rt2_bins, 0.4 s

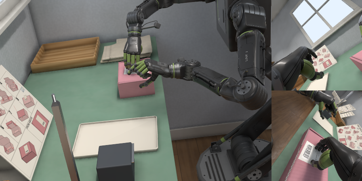R 487 -25 869, 10 -2 -99, 15 99 0, 42, tips 15 18 124, 21 76 125, 4 76 125, -12 77 122, -27 78 109. L 487 218 924, 85 0 -53, -53 2 -85, 38, tips 15 -11 124, 15 -83 126, 7 -44 74, -10 -40 66, -22 -39 59. Base. Camera 416 1632 1598, 5 -89 -46, -99 1 -14

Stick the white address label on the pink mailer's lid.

0 107 129 128 128 128 128 142 128 128 128 128 128 128 128 128 128 128 128 128 128 128 128 128 128 128 128 128 128 154 128 128 128 128 128 128 128 128 128 128 128 128 128 128 128 128 128 128
